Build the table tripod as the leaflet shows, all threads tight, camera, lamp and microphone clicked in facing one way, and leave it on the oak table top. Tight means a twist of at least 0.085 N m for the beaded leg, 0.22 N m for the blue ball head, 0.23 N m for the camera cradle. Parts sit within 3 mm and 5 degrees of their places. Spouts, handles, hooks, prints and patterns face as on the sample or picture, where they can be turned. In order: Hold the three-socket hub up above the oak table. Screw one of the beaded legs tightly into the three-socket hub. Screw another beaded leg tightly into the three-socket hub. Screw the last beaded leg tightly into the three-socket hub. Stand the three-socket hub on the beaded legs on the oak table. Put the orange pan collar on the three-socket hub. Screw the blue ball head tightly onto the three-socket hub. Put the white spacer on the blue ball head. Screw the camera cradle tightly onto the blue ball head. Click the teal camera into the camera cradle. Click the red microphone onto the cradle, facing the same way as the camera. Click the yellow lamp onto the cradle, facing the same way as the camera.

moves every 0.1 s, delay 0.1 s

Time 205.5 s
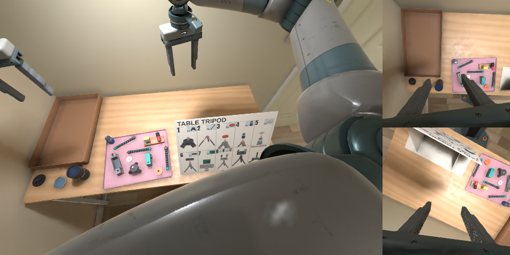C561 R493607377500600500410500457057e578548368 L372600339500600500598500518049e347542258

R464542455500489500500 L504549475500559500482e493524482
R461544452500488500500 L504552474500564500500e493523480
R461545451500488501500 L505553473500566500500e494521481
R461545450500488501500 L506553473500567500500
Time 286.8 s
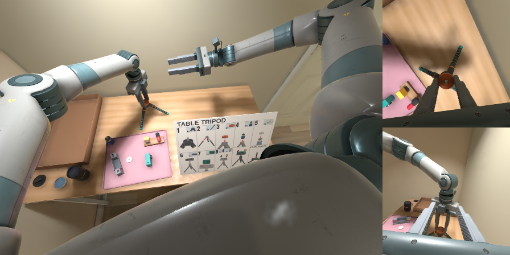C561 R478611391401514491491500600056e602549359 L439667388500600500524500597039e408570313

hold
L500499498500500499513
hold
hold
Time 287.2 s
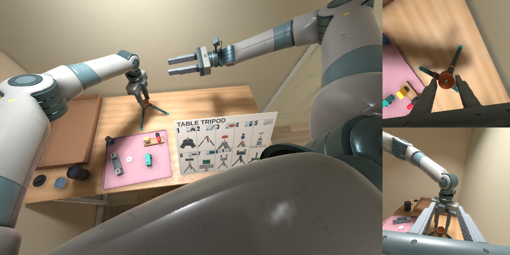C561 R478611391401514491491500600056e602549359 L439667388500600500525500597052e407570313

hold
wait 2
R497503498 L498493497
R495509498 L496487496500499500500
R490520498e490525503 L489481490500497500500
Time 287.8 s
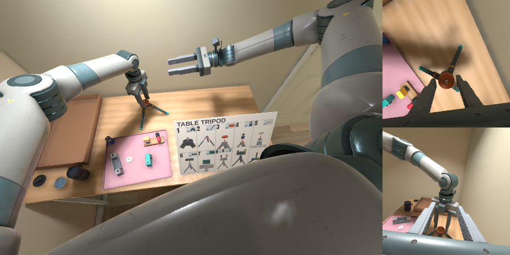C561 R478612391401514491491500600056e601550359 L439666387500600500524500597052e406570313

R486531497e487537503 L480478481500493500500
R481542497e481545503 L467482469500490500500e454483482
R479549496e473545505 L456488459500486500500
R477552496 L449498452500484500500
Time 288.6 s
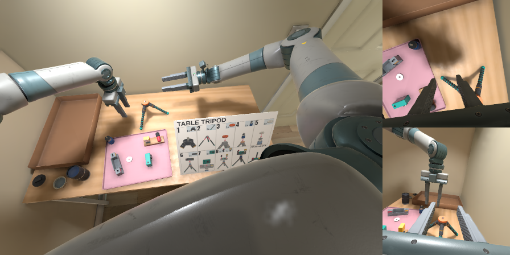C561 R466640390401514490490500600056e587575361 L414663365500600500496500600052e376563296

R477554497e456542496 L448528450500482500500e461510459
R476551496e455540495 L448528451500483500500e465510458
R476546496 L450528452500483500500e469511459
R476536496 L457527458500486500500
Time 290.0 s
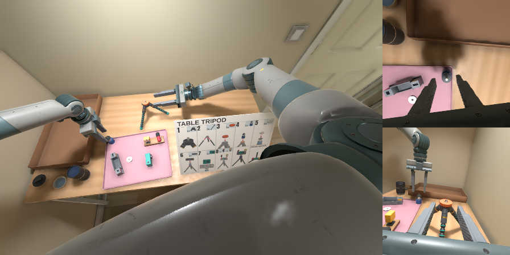C561 R451664389401514491491500600056e566594358 L388680342500600500467500594052e358570274

R502498499 L502499500
hold
hold
hold
hold
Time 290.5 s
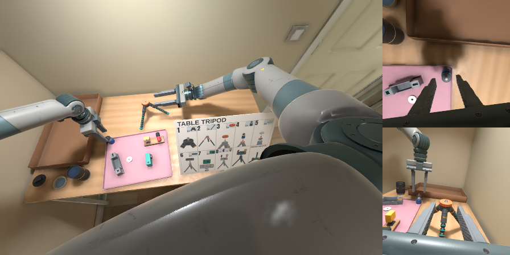C561 R452664389401514491491500600056e566593358 L388680342500600500467500594052e359570274

R497499499 L501504499500500500496
R494500498 L501510499
R487501497 L501521499
R483502496 L500529499
R480503496 L500532500
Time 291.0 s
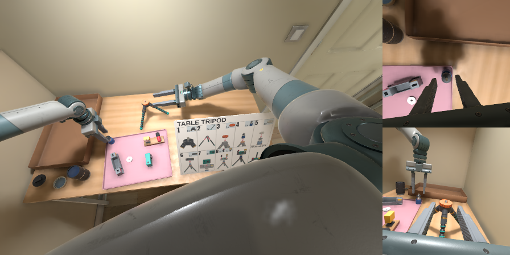C561 R449664389401514491491500600056e563594358 L389684342500600500467500595048e360573275

R480503496 L500530499e512519508
R481502497 L500521499
R482501496 L501513499
R482501497
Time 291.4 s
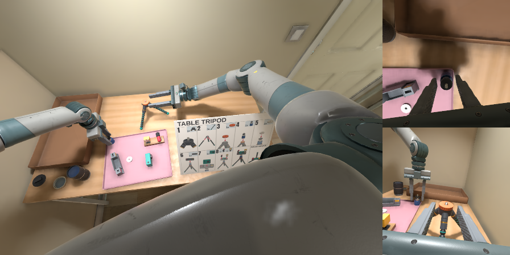C561 R443665388401514491491500600056e558596357 L389693342500600500467500595048e363578276

R483501496 L500502499
R485501497
R489501498
hold
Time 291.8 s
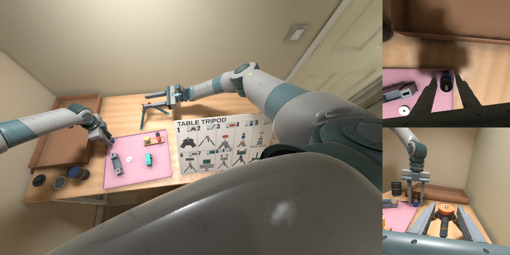C561 R438666388401514491491500600056e554598356 L389694342500600500467500594048e363578276

hold
hold
hold
R501498499500500500474 L501499499500500500477
hold
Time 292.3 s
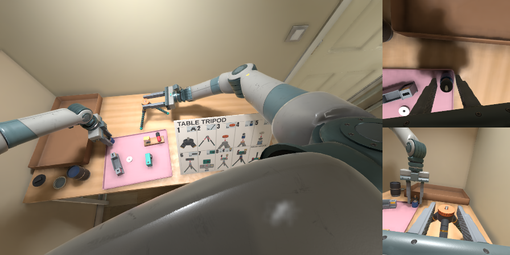C561 R436666387401514491491500600056e553598356 L389694342500600500467500594048e363578276

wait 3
L501499499500500500492
hold
hold
L501493500500499500500
L503486502
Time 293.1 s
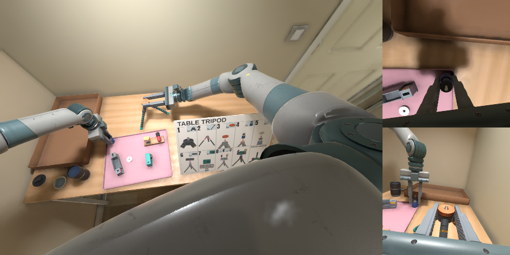C561 R436666387401514491491500600040e553598356 L389694342500600500467500594031e363578276

L509474507500497500500
L516464514500495500500
L527457522500493500500e509481521
L535453530500490500500e516480530
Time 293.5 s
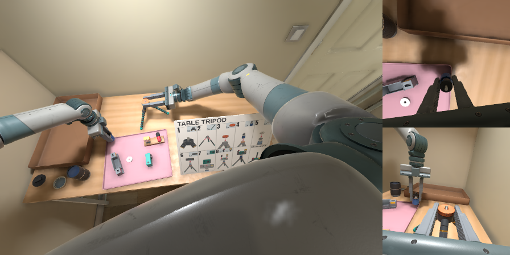C561 R436666387401514491491500600040e554598356 L393685346500600500463500593031e363574278

L542452536500489500500e522480535
L544453538500488500500e526481537
L545453539500488500500
L545453539500487500500
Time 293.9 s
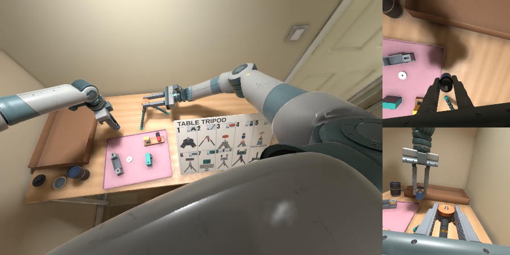C561 R436666387401514491491500600040e553598356 L405671357500600500452500587031e370567288

L546455540500487500500
L547459540500487500500
L549466542500488500500e547489540
L550475543501488500500e552493540
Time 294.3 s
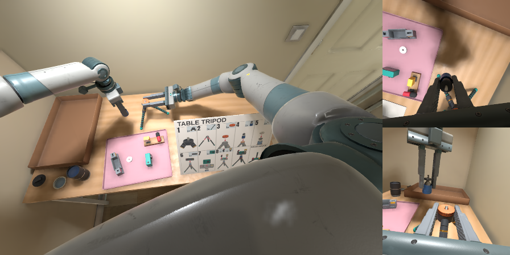C561 R436666387401514491491500600040e553598356 L420658370500600500440500580031e381562300

L551485544501488500500
L548494542501489500500
L540501534501491500500
L529505524501493500500
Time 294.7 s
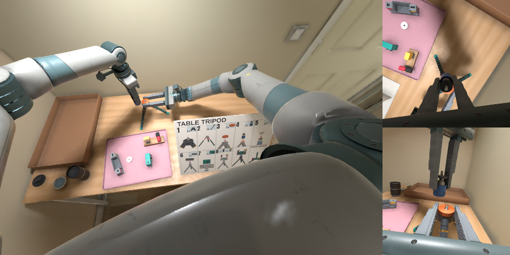C561 R436666387401514491491500600040e553598356 L435655384500600499430501572031e398562310

L517506514
L508505506
L502503501
hold
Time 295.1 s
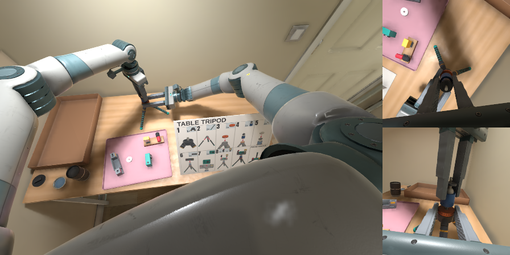C561 R436666387401514491491500600040e553598356 L439657388500600500428500569031e404565313

hold
L500499498
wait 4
L499498497
hold
hold
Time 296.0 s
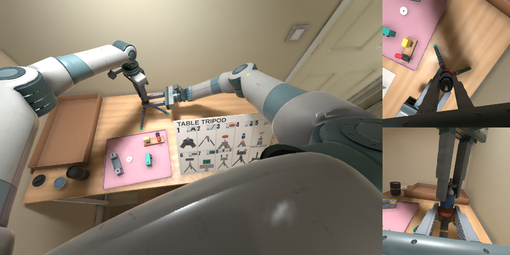C561 R436666387401514491491500600040e553598356 L439657387500600500428500569031e404565313

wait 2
L500499498
L500500499
L500502499
L500504499
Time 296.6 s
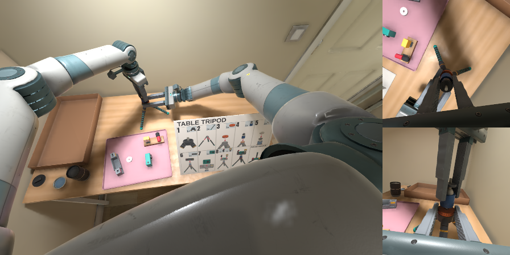C561 R436666387401514491491500600040e553598356 L439657387500600500428500569031e404565313

L500504499
L500503498
hold
L500500498
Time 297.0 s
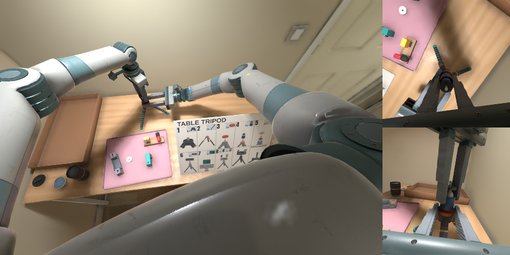C561 R436666387401514491491500600040e553598356 L439659388500600500428500569031e405566313

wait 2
L500500498500509500500
L500500498500520500500
L500500498500536500500e506501503
L500500498500550500500
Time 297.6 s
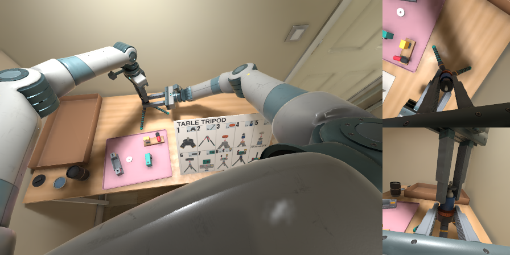C561 R436666387401514491491500600040e553598356 L439659388500600500436500577031e405566313

L500500498500560500500
L500500498500563500500
L500500498500556500500e505503501
L500500498500544500500
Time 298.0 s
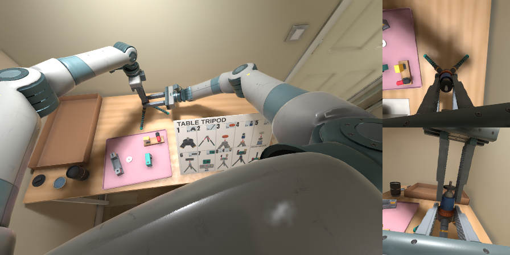C561 R436666387401514491491500600040e553598356 L439659388500600500492500600031e405566313

L500500498500528500500
hold
hold
hold
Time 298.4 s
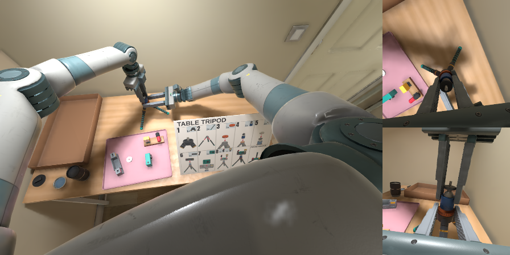C561 R436666387401514491491500600040e553598356 L439659388500600500523500597031e405566313

hold
hold
L500500498500500500510
L500500498500500500508
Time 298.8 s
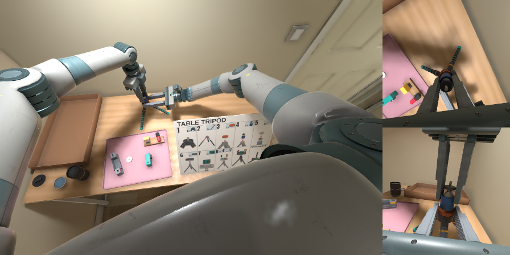C561 R436666387401514491491500600040e553598356 L439659388500600500524500597042e405566313

hold
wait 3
L500499498503497496500
L500499498507494491500
L500499498511489483500
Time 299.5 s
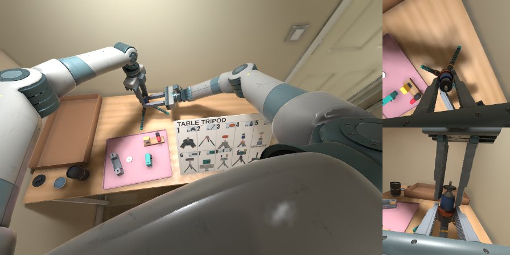C561 R436666387401514491491500600040e553598356 L440659388502600501522498597039e402567312

L500498498515485476500e445516466
L500497499517482471500
L501496499517481468500
L502496499515481465500
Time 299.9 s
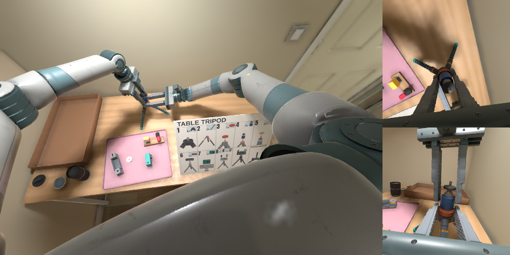C561 R436666387401514491491500600040e553598356 L440659388524595518504480598040e385572300

L501496499514482464500
L500496499513483463500
L500496499512484463500
L499497499511485463500
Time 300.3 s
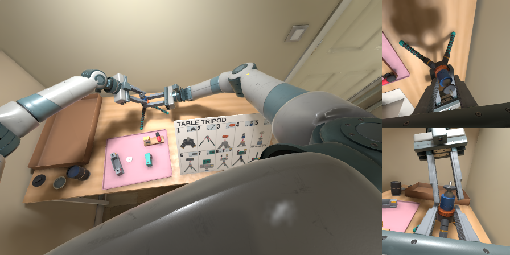C561 R436666387402514490490499599040e553598357 L441658388553576538476471592041e374588284

L499497499509486462500
L498498498508488461500
L498498499508490461500
L499496499508491460500
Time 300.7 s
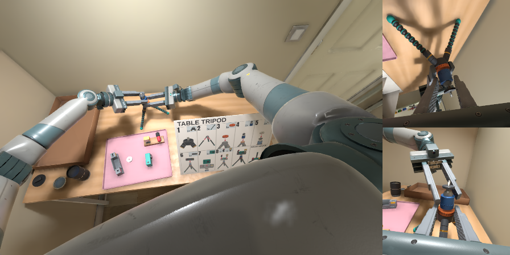C561 R436666387401514491491500600040e554598356 L441657389572545552452478585040e378609270

L500496499508493460500
L500497498506495465500
L501497498505497472500
L501497498503498482500
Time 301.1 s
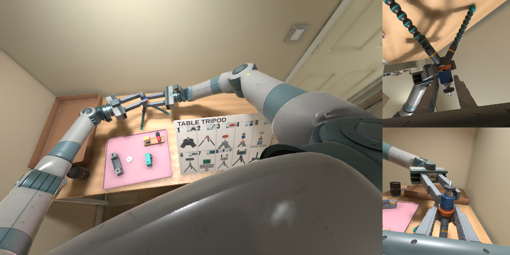C561 R436666387401514491491500600040e553598356 L441656389580510559441495580039e392623267

hold
hold
L500498499
hold
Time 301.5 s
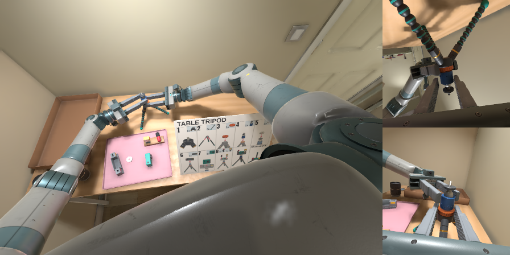C561 R436666387401514491491500600040e553598356 L441656388580500560440500580039e396625268

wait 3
L501499499
L501499500
hold
hold
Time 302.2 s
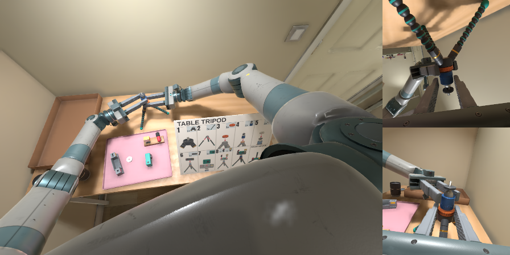C561 R436666387401514491491500600040e553598356 L441656389580500560440500580039e396625269

L501498499
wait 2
L502499497500500500496
L505499497
L518499507
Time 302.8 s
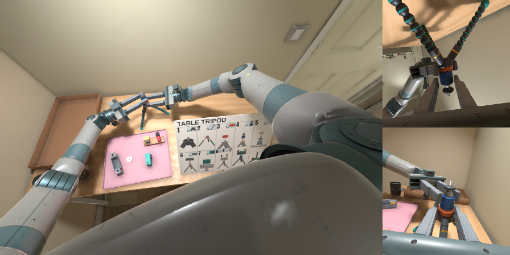C561 R436666387401514491491500600040e553598356 L441656389580500560440500580039e396625268

L532498520
L546499530
L549498534
L536498528
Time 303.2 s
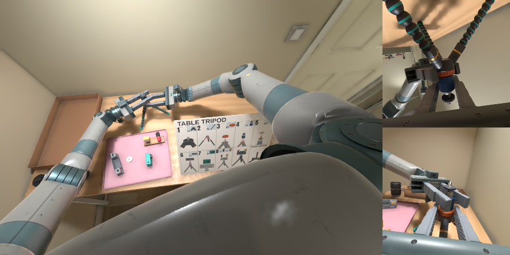C561 R437666387401514491491500600040e554598356 L452656396580500561439500580036e404624276

L517498517
L491498498
L469498481
L456498468
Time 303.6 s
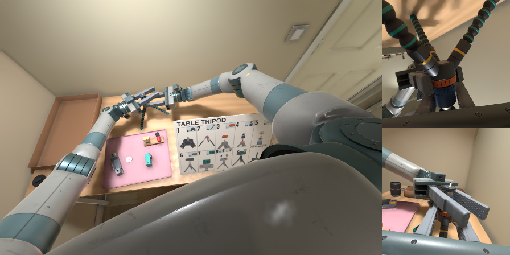C561 R436666387401514491491500600040e553598356 L453656399580500560440500580036e406623279

L453498463
L466498468
L486498478
L512499498
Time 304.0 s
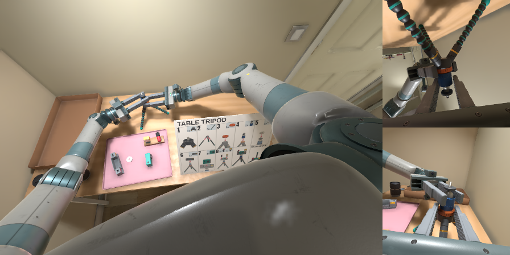C561 R436666388401514491491500600040e554598357 L442656390580500561439501580035e398626269

R501499499 L532499517
L546499529
L550498534
L537498528
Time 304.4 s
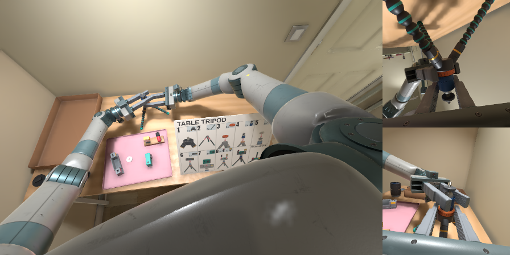C561 R437666387401513491491500600040e553598356 L451656396580500561439500580036e405625276

L518498518
L491498498e497492508
L470498481e478500487
L455499467e466504472
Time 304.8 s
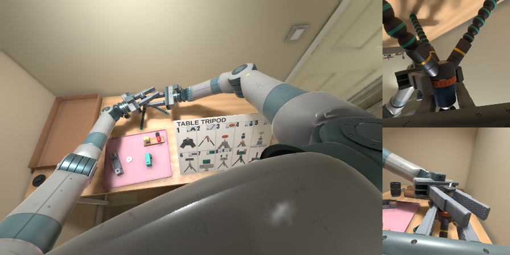C561 R436666387401514491491500600040e552598356 L453656399580500560440500580036e407623279

L453499463e466506468
L466499468
L487498479
L513498498
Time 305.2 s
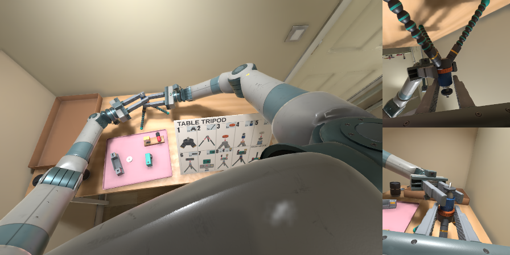C560 R436666388401514491491500600040e553598356 L442656390579500561439501579035e398625269

L532498517
L546498529
L550498534
L537497528
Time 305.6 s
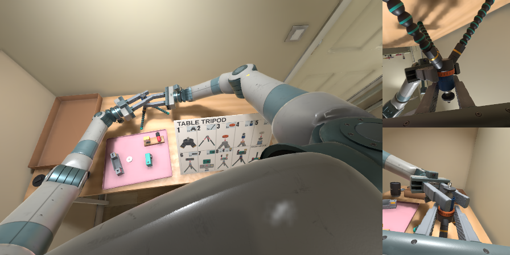C561 R437666387401513491491500600040e553598356 L451656396579500561439500579036e405625276

L518497518
L492497498
L471498481
L456499467e467505472
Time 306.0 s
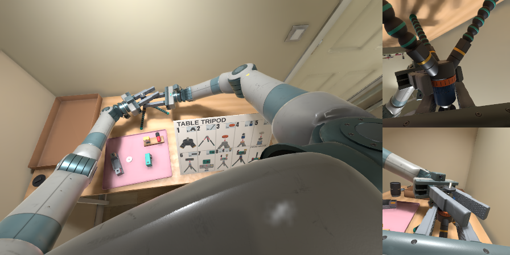C561 R436666387401514491491500600040e553598356 L453656399580500560440500580036e407623279

L453499463500500501500e463504468
L465499470497500504500
L481500480494501509500
L495501490488501516500
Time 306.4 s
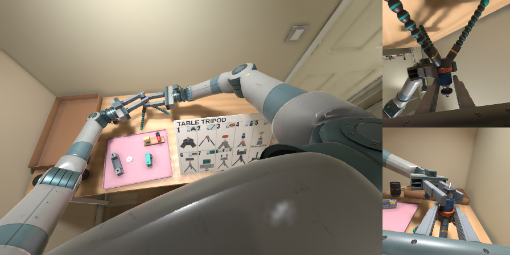C560 R436666388401514491491500600040e553598356 L441656390579505560439500580035e396624269

L500501496484501522500
L501501498480500526500
L500501497479500528500
L499502497478500528500e459430531
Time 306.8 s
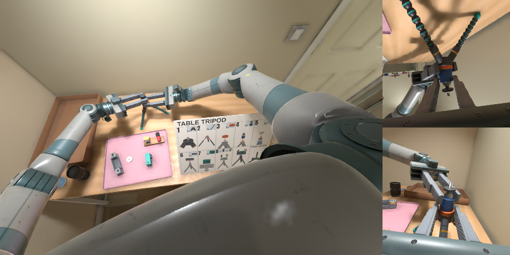C561 R436666388401514491491500600040e553598356 L442657389575536556440500580036e381613269

L498502497478500528500
L498502497478500528500
L498502497478500529500
L498502497478500529500
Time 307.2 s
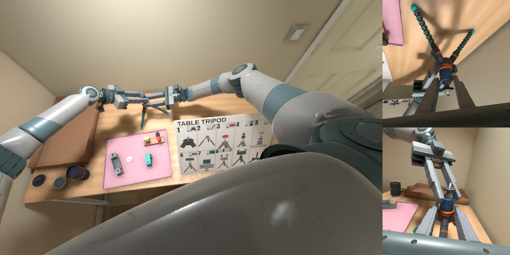C561 R436666387401514491491500600040e553598356 L441658389559568543440500580036e373590282

L497502497478500530500
L497502497478499529500
L497501497478499529500e549458555
L497500497478499529500
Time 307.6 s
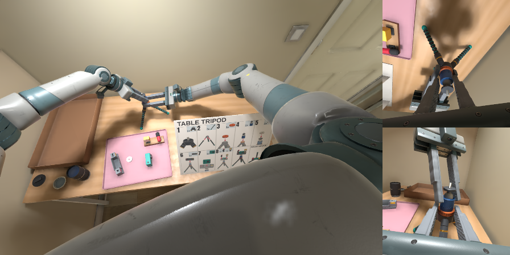C561 R436666387401514491491500600040e553598356 L440659388533591524440500580035e382574298

L498499498478500529500
L498498498481500525500
L499498498485500520500
hold
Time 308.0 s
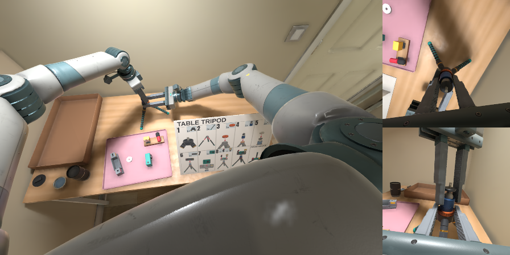C561 R436666387401513491491500600040e553598356 L439660388506600504440500580035e401566311

L500499497495500507500
hold
hold
L500499498500500500500
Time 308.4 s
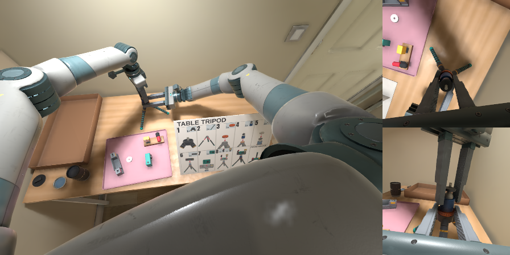C561 R436666387401514491491500600040e553598356 L440660388500600500440500580035e406566314

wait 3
L499499498
L499499497
hold
hold
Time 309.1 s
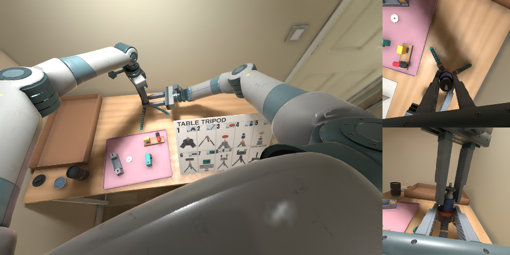C561 R436666387401514491491500600040e553598356 L439660388500600500440500580035e406566313

hold
L500499498500511500493
L500499498500525500500
L500499498500544500500e504501501
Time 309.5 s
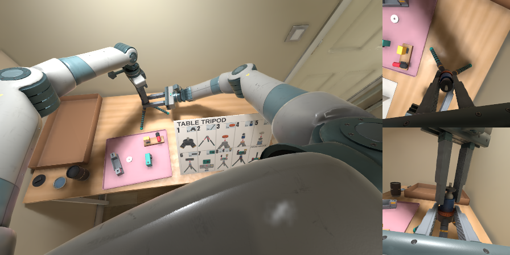C561 R436666387401514491491500600040e553598356 L439660388500600500444500583032e406566313

L500499498500559500500
L500499498500569500500
L500499498500574500500e504502501
L500499498500576500500
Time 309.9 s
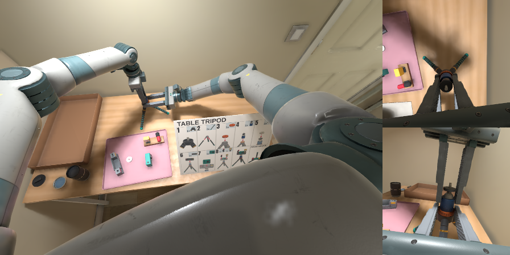C561 R436666387401513491491500600040e553598356 L439660388500600500502500600032e405566313

L500499498500576500500
L500499498500576500500e504502501
L500499498499576500500
L500499498499577500500
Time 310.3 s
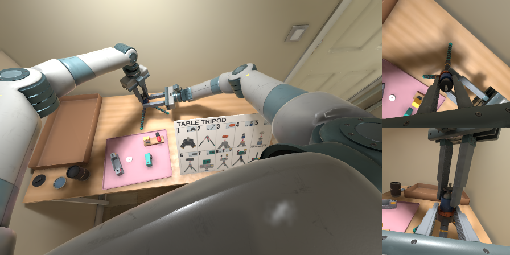C561 R436666387401513491491500600040e553598356 L439660388500600501575499566032e405566313

L500499498499577500500e507502502
L500499498500577500500
L500499498500577500500
L500499498500576501500e505502501
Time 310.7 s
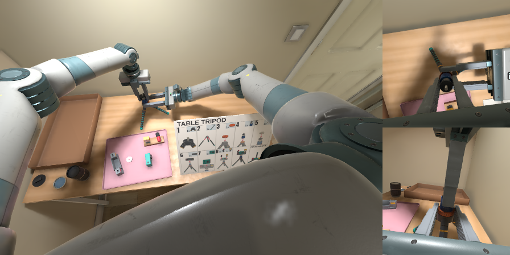C561 R436666387401513491491500600040e553598356 L439660388501600500599500490032e405566313

L500499498500577501500
L500499498500578501500
L501499498500579500500e505501502
Re489497502 L501499498500580500500
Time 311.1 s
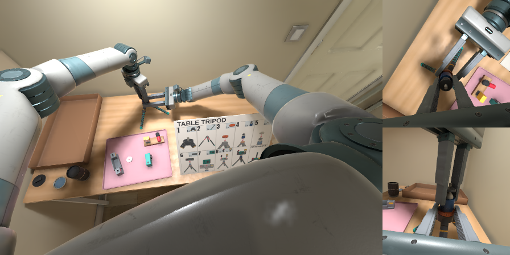C561 R437666388401513493493500600040e554599356 L439660388500600500562500422033e405566313

L502499498500578500500
L503499497500569500500
L504499497500556500500
L504499496499537499500
